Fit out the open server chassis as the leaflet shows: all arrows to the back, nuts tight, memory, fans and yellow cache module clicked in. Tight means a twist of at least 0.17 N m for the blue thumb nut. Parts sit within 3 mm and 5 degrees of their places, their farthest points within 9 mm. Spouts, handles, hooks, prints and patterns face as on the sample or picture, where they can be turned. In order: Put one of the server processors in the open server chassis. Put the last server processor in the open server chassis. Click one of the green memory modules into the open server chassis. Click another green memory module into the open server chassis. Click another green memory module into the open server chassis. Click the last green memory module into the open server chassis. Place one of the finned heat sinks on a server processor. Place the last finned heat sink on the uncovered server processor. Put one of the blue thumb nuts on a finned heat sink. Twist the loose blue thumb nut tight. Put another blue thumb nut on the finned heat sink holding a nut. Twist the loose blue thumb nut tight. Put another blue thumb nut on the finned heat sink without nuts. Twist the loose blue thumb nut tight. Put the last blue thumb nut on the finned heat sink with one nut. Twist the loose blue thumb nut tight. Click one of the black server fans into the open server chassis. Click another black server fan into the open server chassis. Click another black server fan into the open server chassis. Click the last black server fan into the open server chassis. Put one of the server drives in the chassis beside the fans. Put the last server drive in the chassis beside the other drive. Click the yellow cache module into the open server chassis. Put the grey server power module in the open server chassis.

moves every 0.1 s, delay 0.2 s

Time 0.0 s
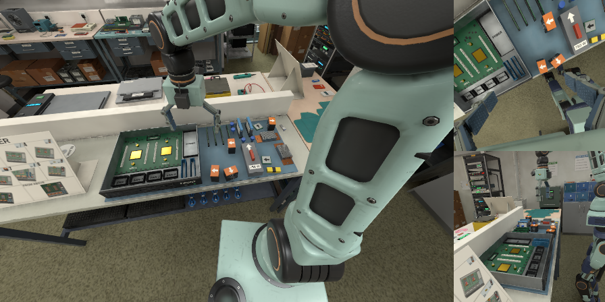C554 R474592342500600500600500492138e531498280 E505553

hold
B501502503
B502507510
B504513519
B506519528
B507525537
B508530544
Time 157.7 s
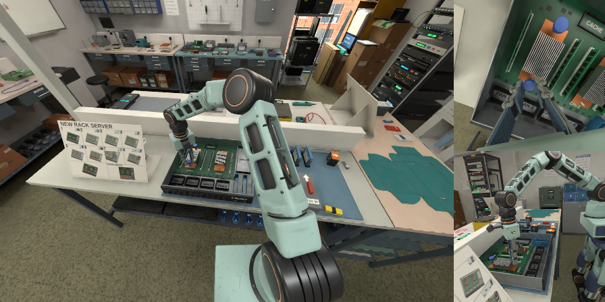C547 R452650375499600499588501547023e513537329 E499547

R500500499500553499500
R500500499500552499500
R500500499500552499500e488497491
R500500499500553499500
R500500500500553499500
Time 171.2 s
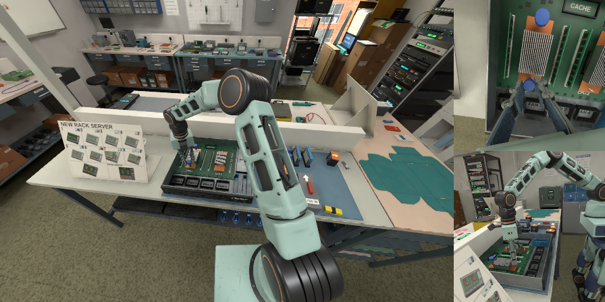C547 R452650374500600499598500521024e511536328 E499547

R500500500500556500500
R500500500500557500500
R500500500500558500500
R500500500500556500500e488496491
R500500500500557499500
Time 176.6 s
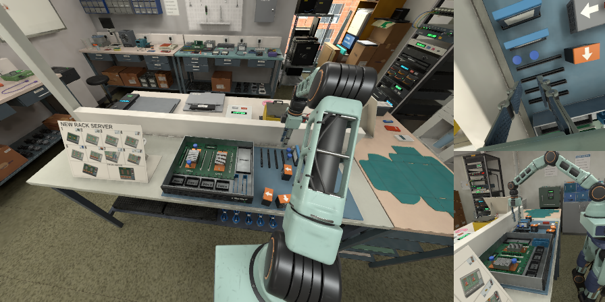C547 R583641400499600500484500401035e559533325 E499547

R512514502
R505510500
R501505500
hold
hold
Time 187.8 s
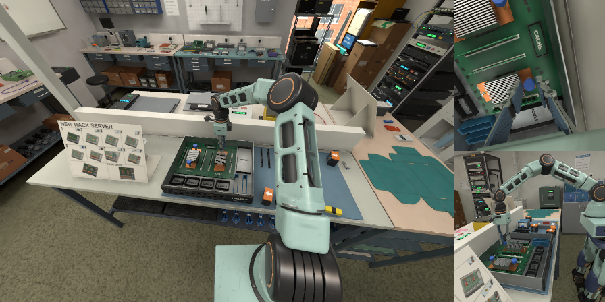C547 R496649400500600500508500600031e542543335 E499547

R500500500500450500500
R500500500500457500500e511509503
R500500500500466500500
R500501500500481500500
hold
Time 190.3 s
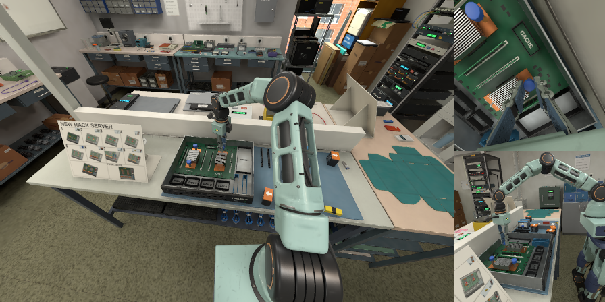C547 R496650400499600499555501584023e538541334 E499547

R500499500500552499500
R500499500500553499500
R500499500500552499500
R500499500500552499500
R500499500500553499500
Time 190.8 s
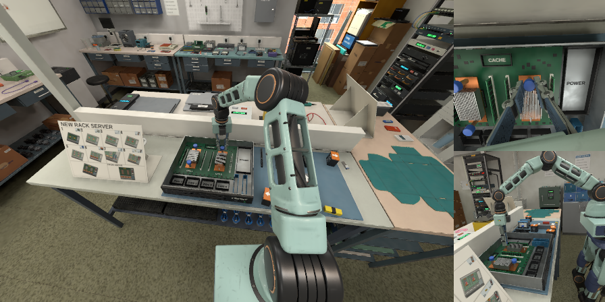C547 R496650400499600499600501500023e532538332 E499547

R500499500500553499500
R500499500500553499500
R500499500500553499500
R500499500500553499500e487499496
R500499500500553499500
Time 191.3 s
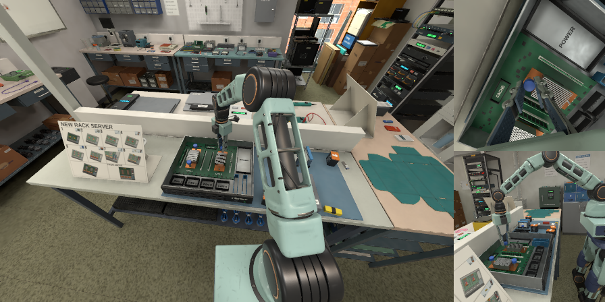C547 R496650400499600500555500416023e523535330 E499547

R500499500500552499500
R500499500500552500500
R500499500500553500500
R500499500500551500500
R500499500500544500500
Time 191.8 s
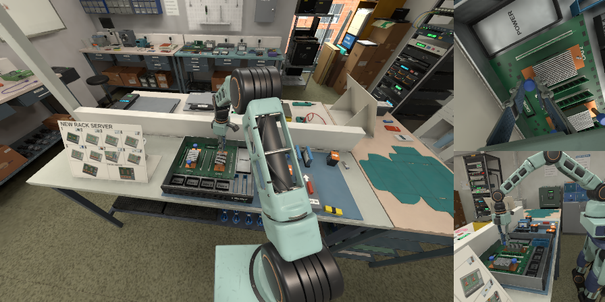C547 R496650400499600500460500408023e515534327 E499547

R500499500500534500500
R500499500500519500500
hold
hold
R500499500500485500510
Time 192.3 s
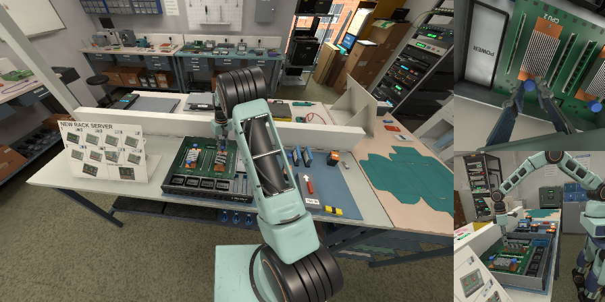C547 R496650400500600500410500456023e509535326 E499547

R500499500500468500508
R500499500500456500500e516499505
R500500500499450500500
R501500500499448500500
R500501499500448500500
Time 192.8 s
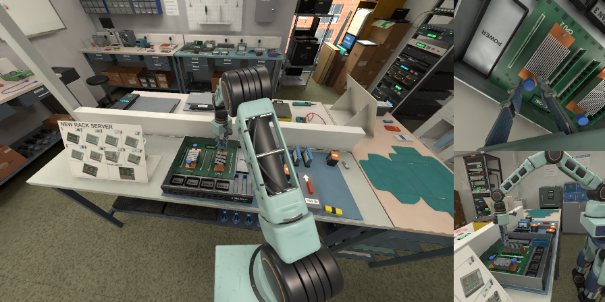C547 R496650400500600500434500425031e513534327 E499547

R500501499500448500500
R500500500500447500500
R500500500500448500500
R500500500499447500500e517503505
R500500500499447500500
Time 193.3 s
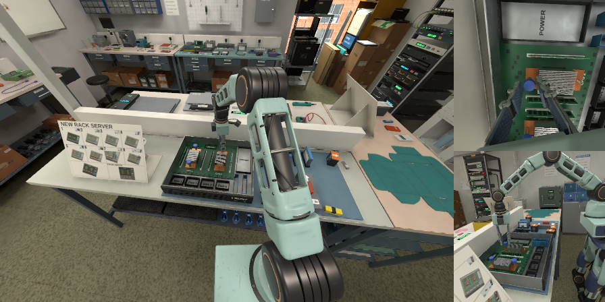C547 R496650400500600500527500404031e520535329 E499547

R501501500500448500500
R500500500500448500500
R500500500500447500500
R500500500500447500500e517506505
R500501499499447500500
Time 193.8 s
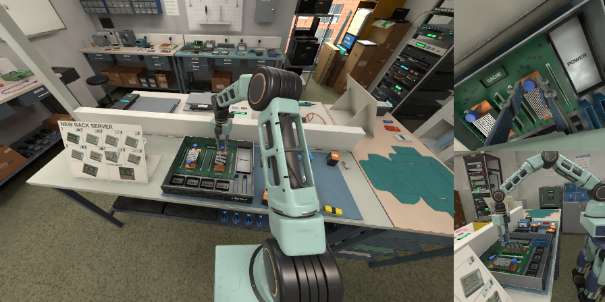C547 R496650400500600500595500470031e528536331 E499547

R500500500499447500500
R500500500500448500500
R500500500500447500500
R500500500500447500500
R500500500500447500500e515509505
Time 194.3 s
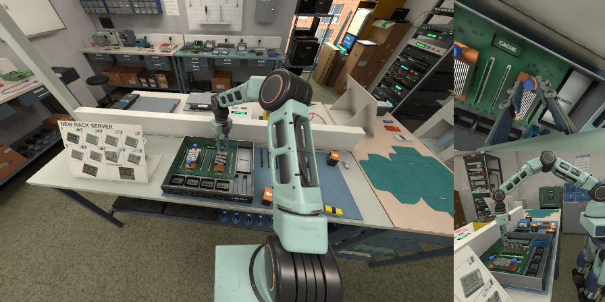C547 R496650400500600500578500563031e536540333 E499547

R500501499499447500500
R500500500499448500500
R500500500500448500500
R500500501500447500500
R500500500500449500500
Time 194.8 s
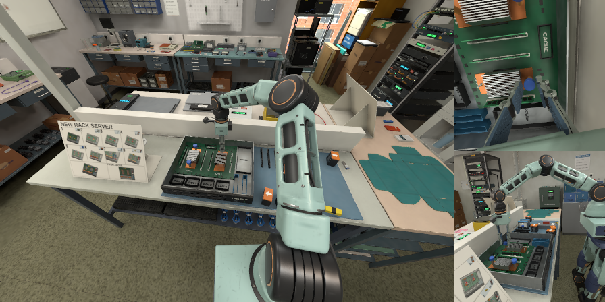C547 R496650400500600500489500599031e543544336 E499547

R499500500500456500500e511510503
R500500500500466500500
R501501500500481500500
R500500500
hold
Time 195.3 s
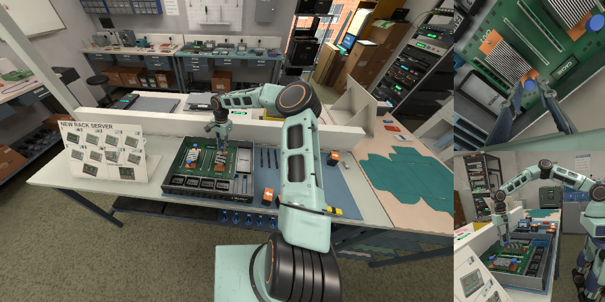C547 R496649400500600500418500557031e548549337 E499547

R500500500500500500481
hold
hold
hold
hold
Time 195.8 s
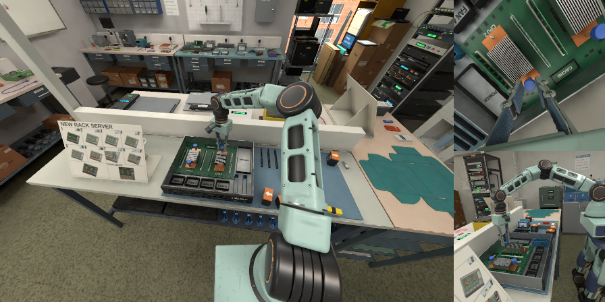C547 R496649400500600500415499552024e549549337 E499547

hold
R500500500500503500500
R500500500500516500500
R500500500500530500500
R500500500500542500500
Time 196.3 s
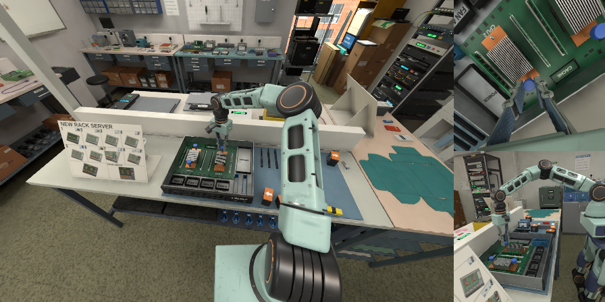C547 R496649400500600500416499554023e549549337 E499547

R500500500500550500500
R500500500500552500500
R500500500500553500500e491492497
R500500500500553500500
R500500500500552500500
